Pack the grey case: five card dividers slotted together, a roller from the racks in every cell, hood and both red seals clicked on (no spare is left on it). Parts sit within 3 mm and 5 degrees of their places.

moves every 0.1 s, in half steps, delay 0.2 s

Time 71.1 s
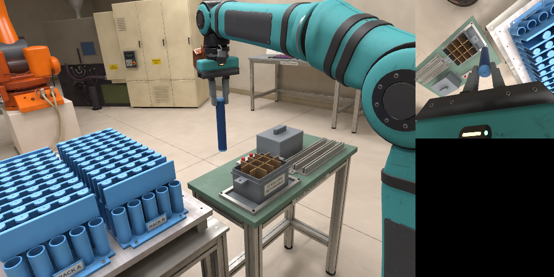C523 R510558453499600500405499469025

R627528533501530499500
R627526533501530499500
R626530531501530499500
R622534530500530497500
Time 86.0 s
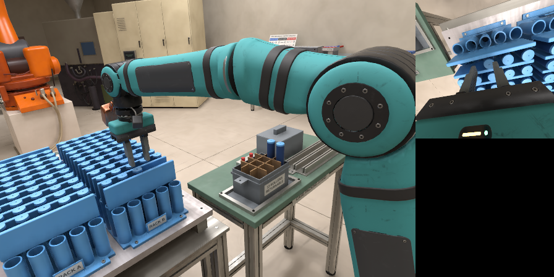C523 R446588426501600500424501435035

hold
hold
hold
hold
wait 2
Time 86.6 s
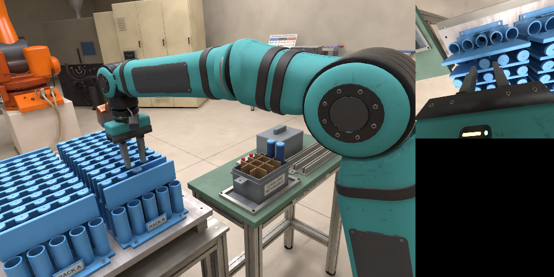C523 R445588425500600499424500435035

R501516499
R501534499
R503548497
R501546499
R503530497
R501514499
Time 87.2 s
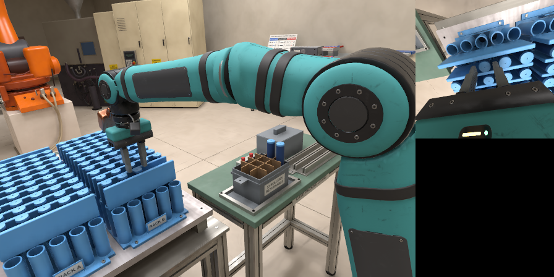C523 R445593425500600499424500435035

hold
R500498497501500501464
hold
hold
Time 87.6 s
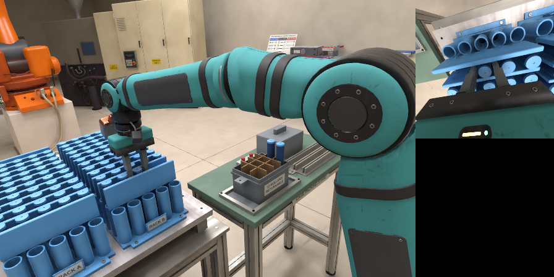C523 R445598425500600499424500435035

hold
R501492499
R501474499
R501448499
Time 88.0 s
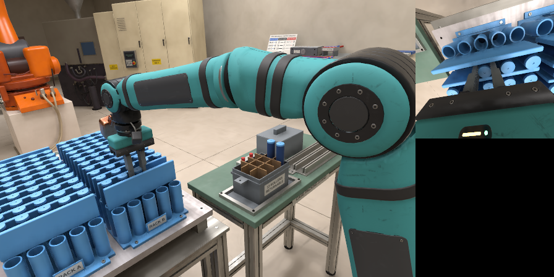C523 R445598425500600500424500435025

R503412497
R501384499
R501368499
R501364499
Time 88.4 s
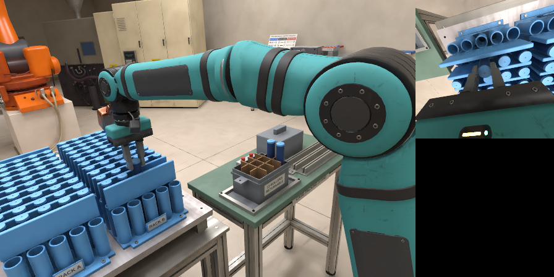C523 R445588425500600500424500435025

R500364497
R504366498
R514380505500502500500
R535402516499506499500
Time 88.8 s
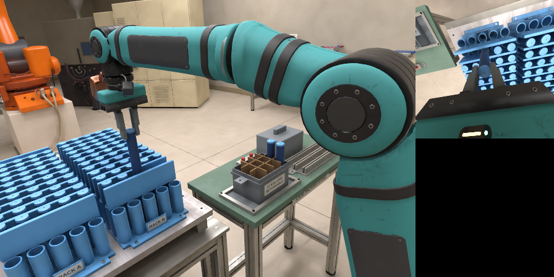C523 R445565425500600500424500435025

R564440531499514499500
R590474547500520500500
R610498558501524499500
R617506562501526499500
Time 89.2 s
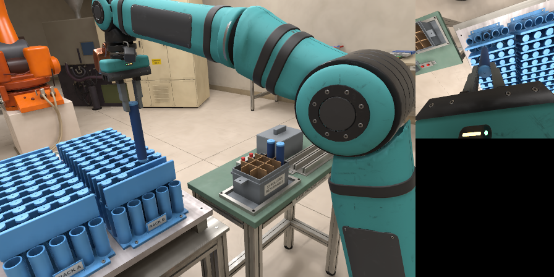C523 R452549429500600499421500438025

R619512563501526499500
R617516564501526499500
R619522563501526499500
R617524562501526499500
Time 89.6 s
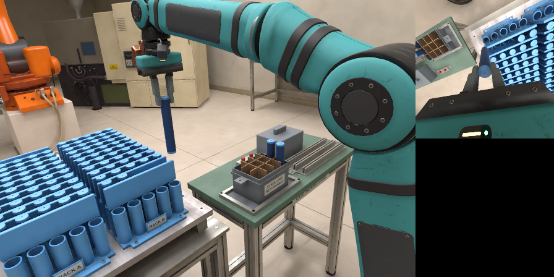C523 R471551440500600499413499451025

R616528560501526499500
R616528560501526499500
R616528560501526499500
R617528562501526499500
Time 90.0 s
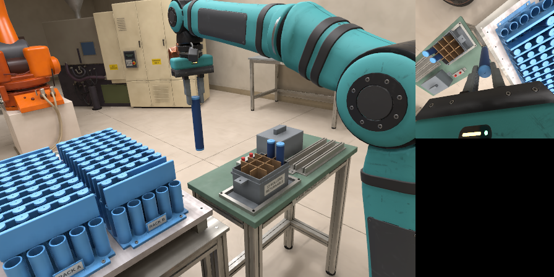C523 R491556451500600499406499466025

R617528562501526499500
R616528563501526499500
R616528563501526499500
R616530560501526499500
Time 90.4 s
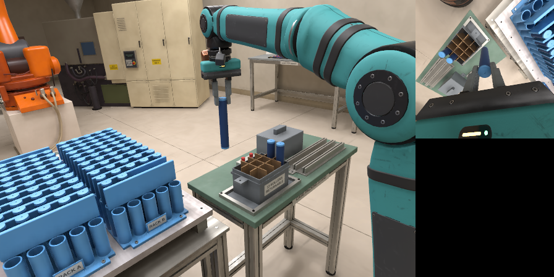C523 R512561462500600499402500481025

R616532560501526499500
R610536558501526499500
R591538548501522499500
R568536535501516499500
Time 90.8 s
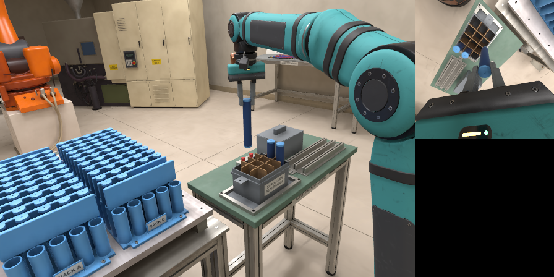C523 R531567473500600500400500497025

R538522518501510499500
hold
hold
R501498499
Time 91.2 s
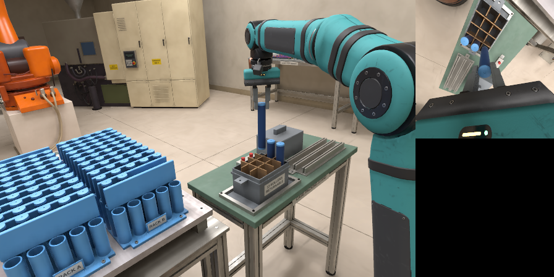C523 R543572479500600500400500507025

hold
hold
R501516499
R501538499
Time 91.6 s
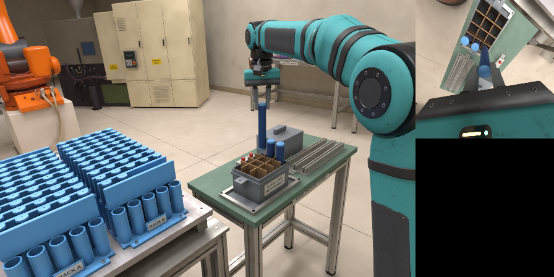C523 R543573480500600500400500507025

R501568499
R501586499
R501598499
R500600497
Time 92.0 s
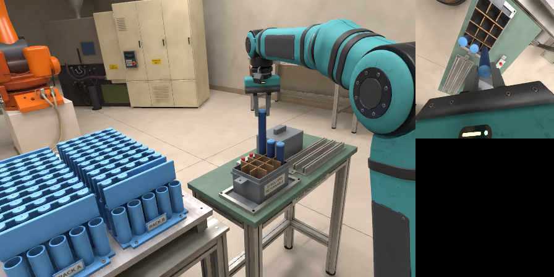C523 R543580480500600500400500507025

R500586497
R500568497
R501550499
R501538499
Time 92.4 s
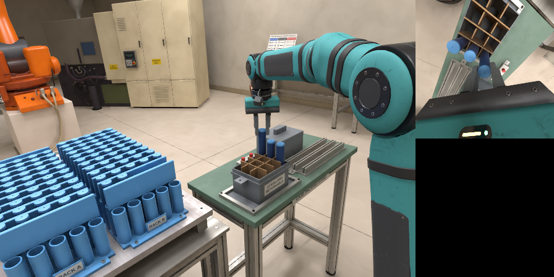C523 R543598480500600500400500507025

R500522497
hold
hold
hold
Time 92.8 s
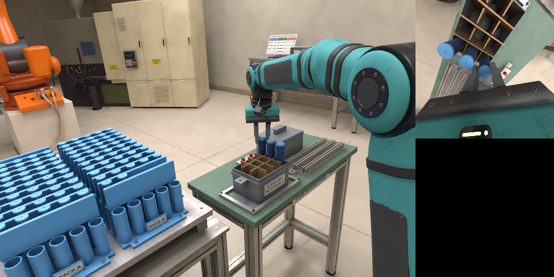C523 R543604480500600500400500507025

R503498497
hold
hold
R500498497500500500510
hold
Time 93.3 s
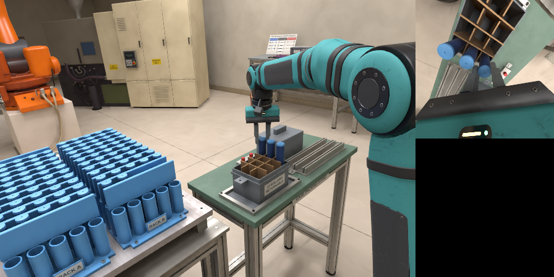C523 R543604480500600500400500507025

hold
hold
R501484499
R501462499
R497434494
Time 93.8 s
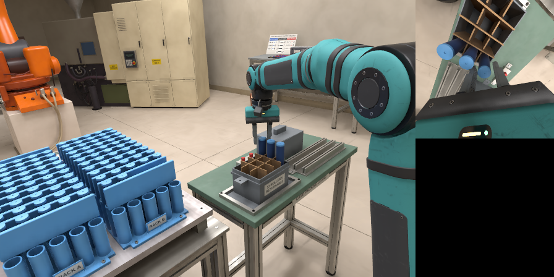C523 R543604480500600500400500507035

R488408489
R466406477500494500500
R437426462500486500500
R411458446500478500500
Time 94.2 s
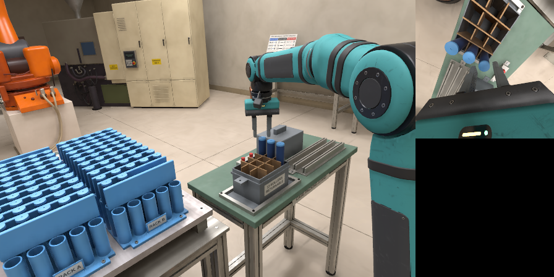C523 R542595480500600500400500507035

R395482437500476500500
R389496431500476500500
R387500431500476500500
R385500430501476501500
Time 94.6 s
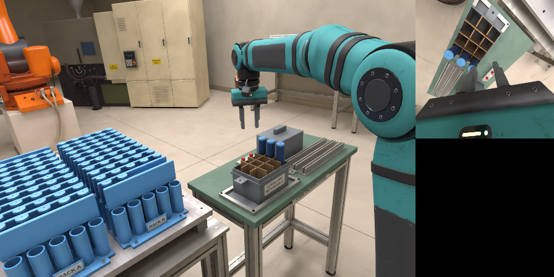C523 R529586472500600500400501497035

R385500430500476503500
R385502430499476501500
R385502430499474501500
R385502430499474501500
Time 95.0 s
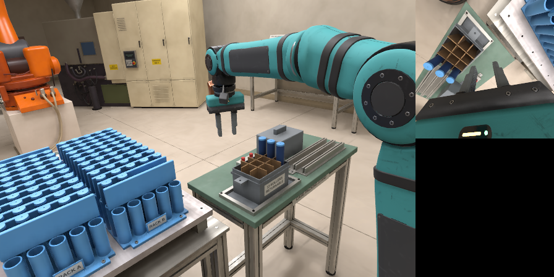C523 R509586460501600501402501482035

R385500430500476503500
R385500430499476501500
R385502430499476501500
R384502431499476501500
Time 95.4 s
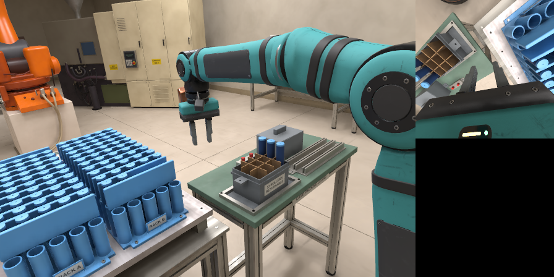C523 R489587448501600501405501467035

R385502433500476503500
R384500431500476503500
R385502430499476501500
R385502430499476501500
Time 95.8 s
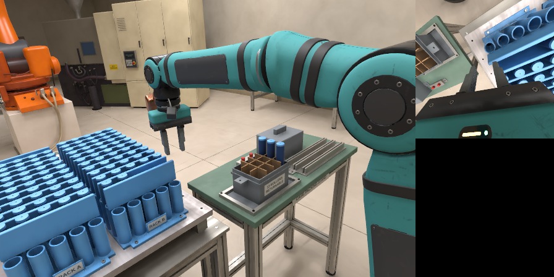C523 R469587437500600500411501454035

R387502431499476501500
R397500438499478501500
R414500448500482500500
R442500466500488500500
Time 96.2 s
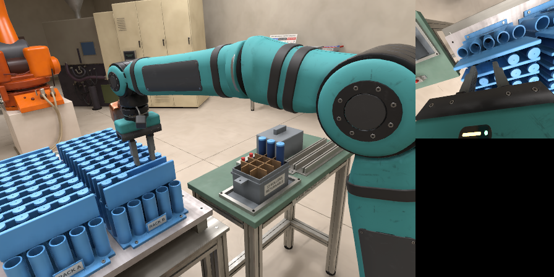C523 R449588425500600500419500441035

R469500480
hold
hold
hold
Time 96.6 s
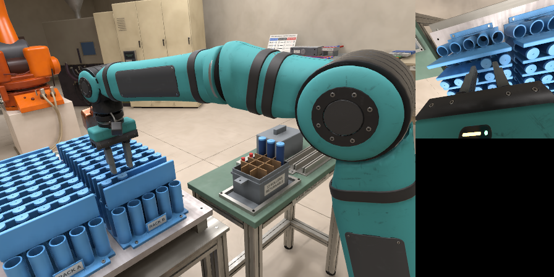C523 R437588418501600501424501434035

hold
R501516499
R501534499
R501548499
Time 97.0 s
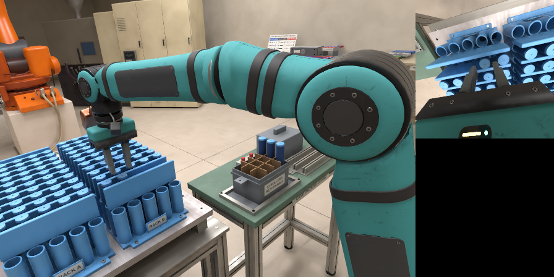C523 R436588418500600500424500435035

R500548500
R501532499
hold
hold
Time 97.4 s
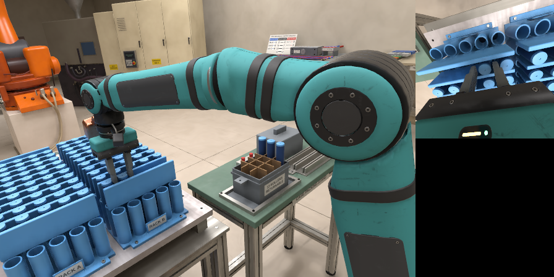C523 R436596418500600500424500435035

R501496499501500501464
hold
hold
hold
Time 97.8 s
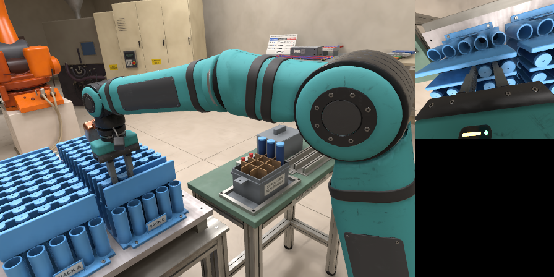C523 R436598418500600501424500435026

R501494499
R501472499
R501444499
R501406499
R501380499
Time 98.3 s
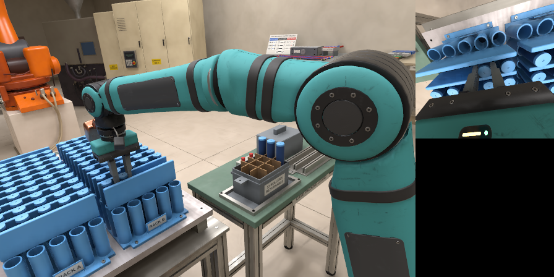C523 R436597418500600501424500435025

R501364499
R501358499
R501358499
R506362500
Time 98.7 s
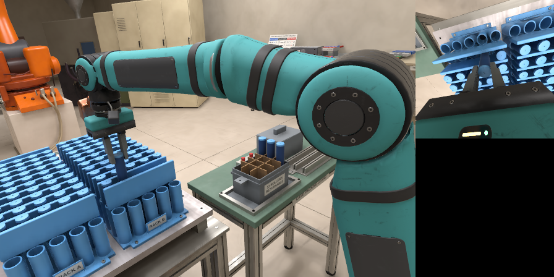C523 R436578418500600501424500435025

R523384505499504499500
R549412515499508499500
R583452528500516500500
R609480538500522500500
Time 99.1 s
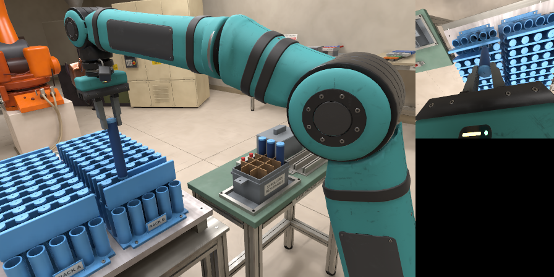C523 R437555418500600501424500435025

R628502544500526500500
R631510547500526500500
R631516547500526500500
R631518547501524499500
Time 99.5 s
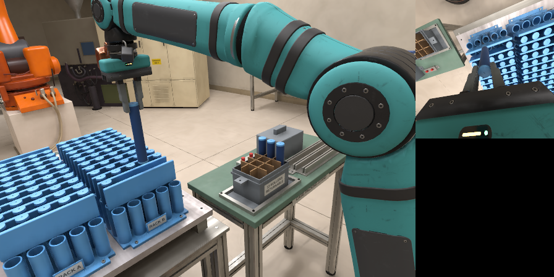C523 R454549424499600500417500444025

R632520545501524499500
R632522545501524499500
R631526544501526499500
R629528545501526499500
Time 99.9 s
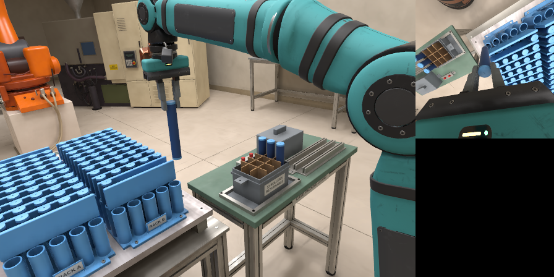C523 R476553433499600500410499457025

R629528545501526499500
R629528545501526499500
R629528545501526499500
R629528545501526499500
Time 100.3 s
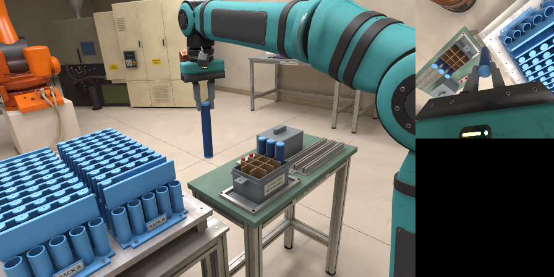C523 R499558441499600500404499472025

R631526547501526499500
R631528547501524499500
R629532545501524499500
R624536543501524499500
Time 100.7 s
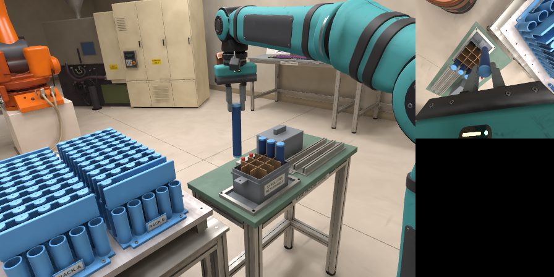C523 R521563450499600500401499488025

R603538535500522497500
R578536528500518497500
R545524517
hold
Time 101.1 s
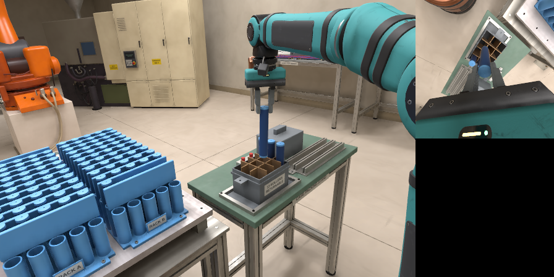C523 R542569457499600500400499503025

hold
hold
R503516497
R506538497
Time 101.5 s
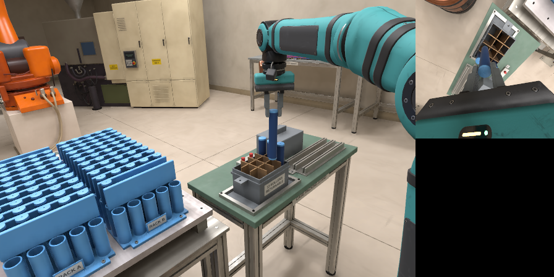C523 R548573460500600500400500507025

R507568498
R504586498
R501600499
R500600497
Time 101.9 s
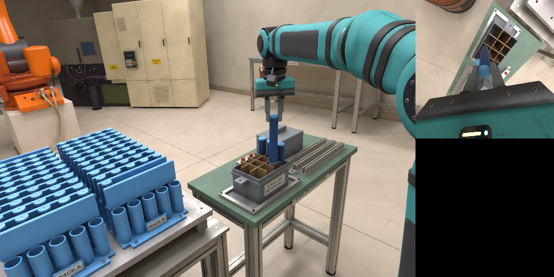C523 R549578460500600500400500507025

R500586497
R500568497
R500550497
R501538496
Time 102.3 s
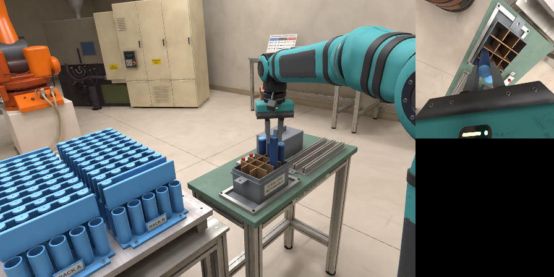C523 R549596460500600500400500507025

R503520497
R503508497
hold
hold
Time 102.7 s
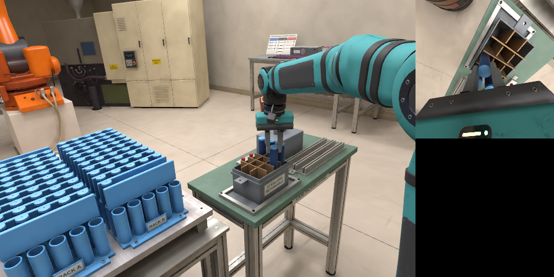C523 R549604460500600500400500507025

R501498499500500500510
hold
hold
R500498497
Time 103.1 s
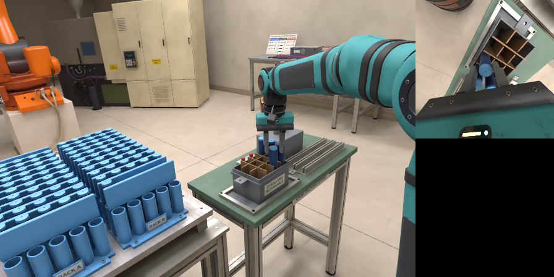C523 R549604460500600500400500507035

R500484497
R500460497
R494430495
R483406489
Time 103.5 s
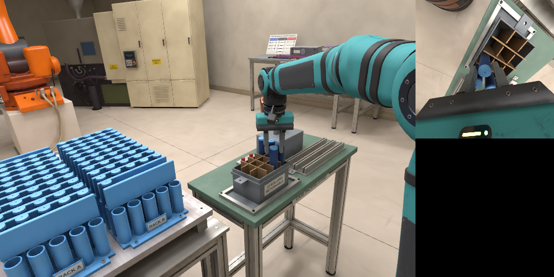C523 R549603460500600500400500507035

R457406479501494501500
R425430466500486500500
R396462456500478500500
R380486450500476500500
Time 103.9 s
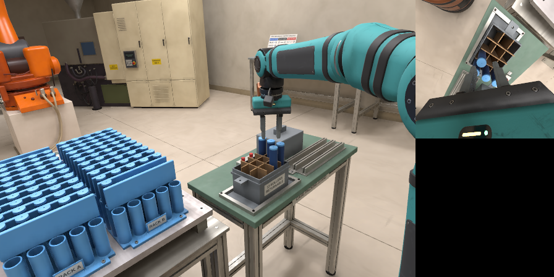C523 R544589458499600500400499505035

R375498447500476500500
R372502445500476500500
R370502443500476500500
R370500443500476503500
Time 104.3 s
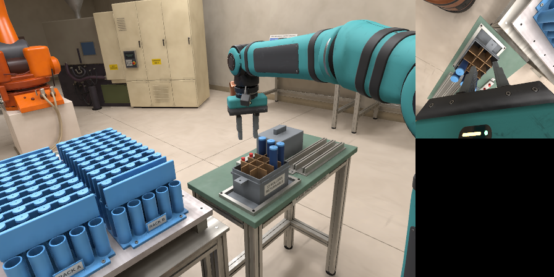C523 R524586450500600500400500491035

R370500443500476503500
R372502445500476503500
R370502446499476501500
R370502446499476501500
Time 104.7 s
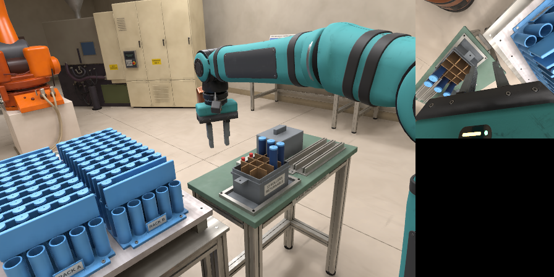C523 R501586440500600501403501477035

R370502446499476501500
R370502443500476503500
R370502443500476503500
R369502445499476501500
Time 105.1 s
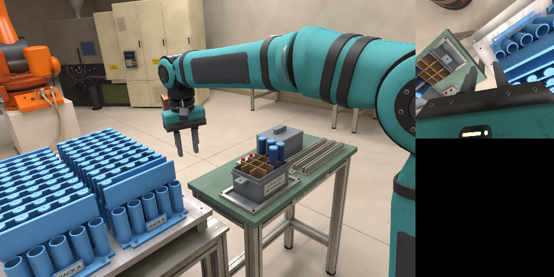C523 R479587431501600501407501462035

R370502446499476501500
R370504446499476501500
R372502445500476503500
R372502445499476501500
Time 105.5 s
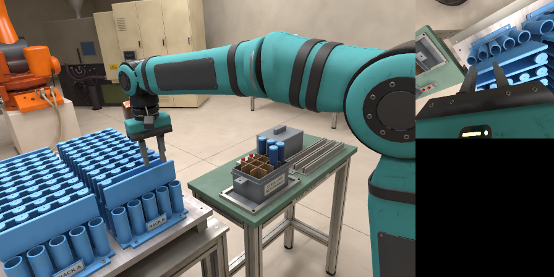C523 R456588422500600500414501449035

R383502450499478501500
R402502459499482501500
R434500472500488503500
R465498484
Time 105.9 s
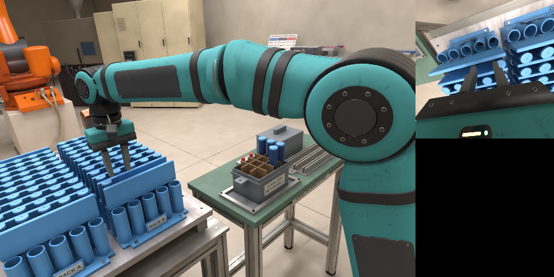C523 R435588413500600500422500438035

hold
R499500499500500500500
hold
hold
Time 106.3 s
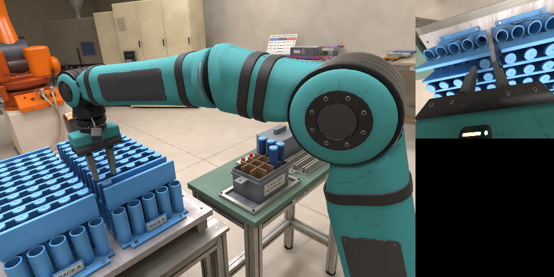C523 R428588410499600501424500435035

R501516499
R500532500
R500548500
R500546500
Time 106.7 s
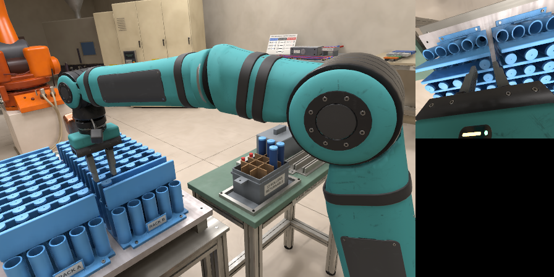C523 R428590410500600501424500435035

R501532499
R501514499
hold
R501498499500500500464
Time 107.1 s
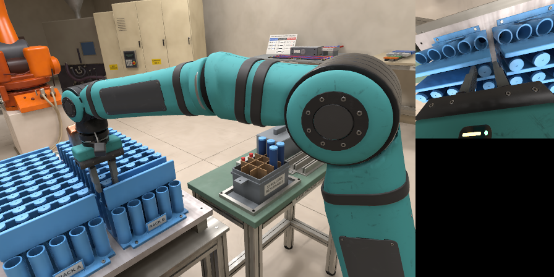C523 R428597411500600501424500435035

hold
hold
hold
R501494499
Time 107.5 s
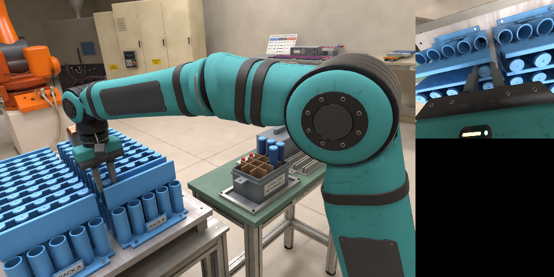C523 R428598411500600500424500435025

R501474499
R501446499
R501410499
R501382499
R501366499
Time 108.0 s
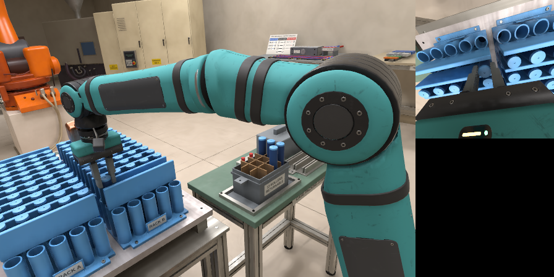C523 R428593411500600500424500435025

R501360499
R501362499
R504364498
R519382506500502500500
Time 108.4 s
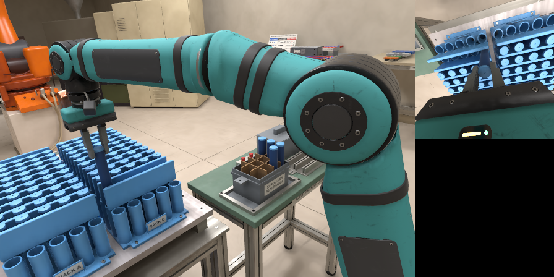C523 R428570411500600501424500435025

R540404518500506500500
R572444534500514500500
R598474547500520500500
R618496554499524499500
